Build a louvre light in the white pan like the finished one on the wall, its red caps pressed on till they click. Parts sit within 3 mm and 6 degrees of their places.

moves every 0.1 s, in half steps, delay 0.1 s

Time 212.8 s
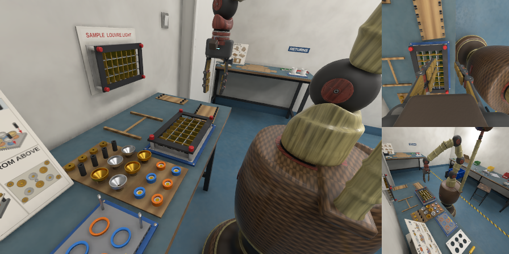C531 R527558417500600500593500464050e584427356

done
